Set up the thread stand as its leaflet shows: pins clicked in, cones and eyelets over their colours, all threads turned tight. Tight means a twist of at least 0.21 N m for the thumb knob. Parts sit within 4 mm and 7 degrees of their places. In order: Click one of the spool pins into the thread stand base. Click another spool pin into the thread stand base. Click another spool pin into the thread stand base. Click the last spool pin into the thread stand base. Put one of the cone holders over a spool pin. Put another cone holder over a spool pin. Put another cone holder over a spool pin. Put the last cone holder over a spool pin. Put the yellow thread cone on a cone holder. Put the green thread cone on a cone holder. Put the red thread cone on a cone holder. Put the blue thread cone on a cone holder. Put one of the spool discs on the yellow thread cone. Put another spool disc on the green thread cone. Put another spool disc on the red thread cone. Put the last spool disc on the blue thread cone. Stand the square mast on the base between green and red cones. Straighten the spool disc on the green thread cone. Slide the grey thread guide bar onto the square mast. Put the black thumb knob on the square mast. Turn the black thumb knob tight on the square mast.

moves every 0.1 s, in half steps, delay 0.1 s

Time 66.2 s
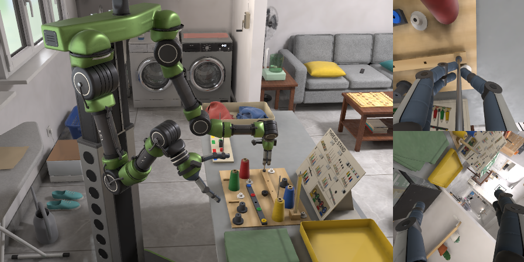C527 R519677514584550521519435574126t500425646i512574647m488574647e427701550 L591764681500600500515500599002t500510646i512491647m488490646e503696659

Li500500499m500504500
Lt500500499i500500499m500504500
Lt500497498i500504498m500501499
Lt500494497i500508498m500502499
L496500499t500490496i500510497m500504498
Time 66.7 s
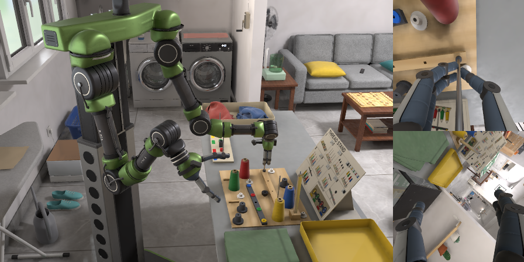C527 R519677514584550521519435574126t500425646i512574647m488574647e427701550 L591764681500600500515500599000t500507645i512491647m488494646e503696659

hold
L496498499t500492497
L497488499
L498476501m500502499
L498464501
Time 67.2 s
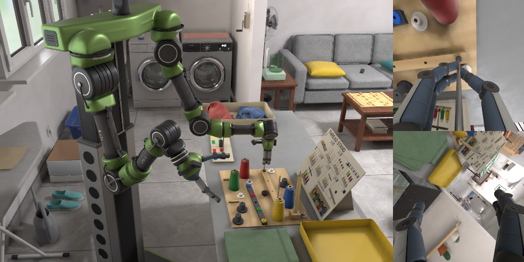C527 R519677514584550521519435574126t500425646i512574647m488574647e427701550 L591764681500600500515500599000t500506645i512492647m488496645e502696659

L496460501
L492460507
L487462517
L471464544
L453468573
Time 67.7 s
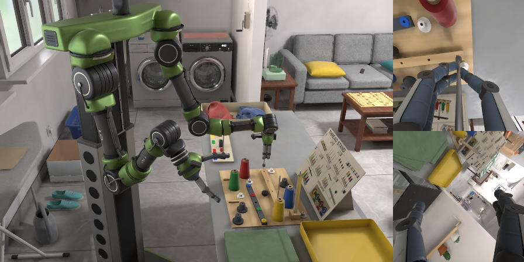C527 R519677514584550521519435574126t500425646i512574647m488574647e427701550 L590755683500600500515500599000t500506645i512492647m488496645e501696659

L440474595
L433482606
L430486609
L428490609
L430490609
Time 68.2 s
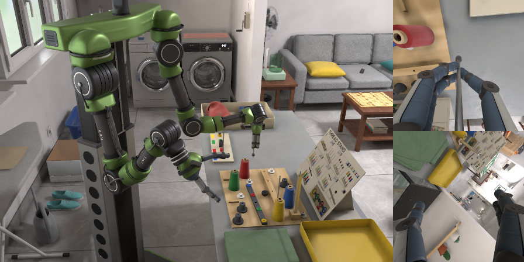C527 R519677515584549521519435574126t500425646i512574647m488574647e427701550 L577751704500600499515500599000t500506645i512492647m488496645e492699663

L432490610
L430490611
L430490611
L430490609
L430490609
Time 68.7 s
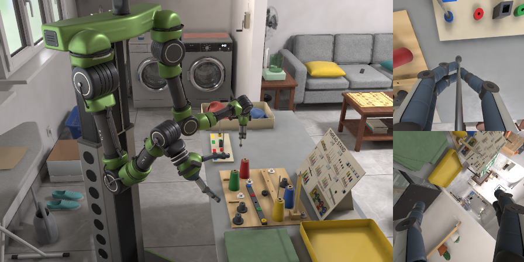C527 R519677514584550521519435574126t500425646i512574647m488574647e427701550 L563749728500600499515501599000t500506645i512492647m488496645e486700666

L430490609
L430492611
L430496611
L430504609
L434518603
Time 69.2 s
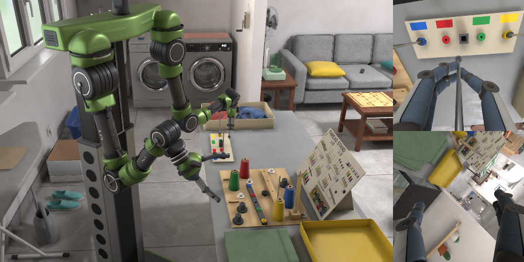C527 R519677515584550521519435574126t500425646i512574647m488574647e427701550 L548748752500600499515501599000t500506645i512492647m488496645e485700672

L440532590
L456540564
L474540536
L489526512t500494497i500510496
hold
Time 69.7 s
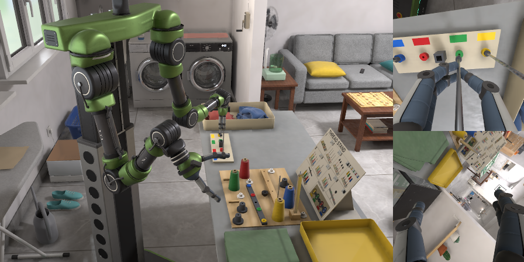C527 R519677515584550521519435574126t500425646i512574647m488574647e427701550 L538756767500600499515501599000t500506645i512492647m488496645e485698680

L497500499
hold
hold
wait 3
L497502499
L497508499
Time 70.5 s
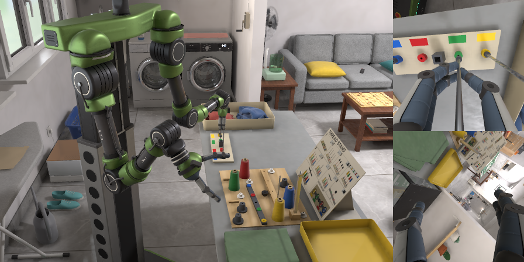C527 R519677515584550521519435574126t500425646i512574647m488574647e427701550 L538757767500600500515500599000t500506645i512492647m488496645e485698680

L496512499
L496514499
L497512499
L497512499
L497518499
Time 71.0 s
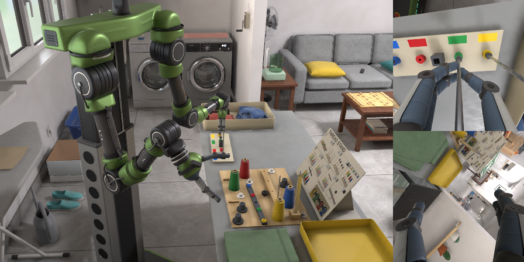C527 R519677515584550521519435574126t500425646i512574647m488574647e427701550 L538759767500600500515500599000t500506645i512492647m488496645e485698680

L497528499
L497534499
L497532499
L497528499
L497522497t500493497i500509497
